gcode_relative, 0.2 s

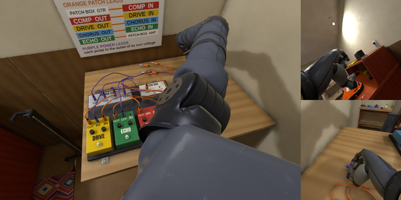R 52 -769 19, -45 -31 -84, -57 82 0, 0, tips 18 36 106, 19 56 108, 6 45 64, -10 41 58, -21 41 52. L 521 285 229, 86 0 -50, -50 0 -86, 33, tips 15 -13 110, 15 -80 110, 7 -43 74, -10 -40 66, -21 -39 60. Base. Head -66 52. Camera 81 -69 539, 25 -56 -79, -91 -41 0

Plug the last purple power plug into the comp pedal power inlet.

T1 G91 G1 X3.3 Y2.2 Z24.3
T1 M100 (thumb) -0.5 -6.6 3.7
T1 M100 (index) -1.3 6.0 3.8
T1 M100 (middle) 0.0 -0.1 -1.1
T1 M100 (little) -0.1 0.5 -1.4
T2 G91 G1 X0.0 Y0.0 Z0.0 A0.0 B0.0 C0.0 S34.0
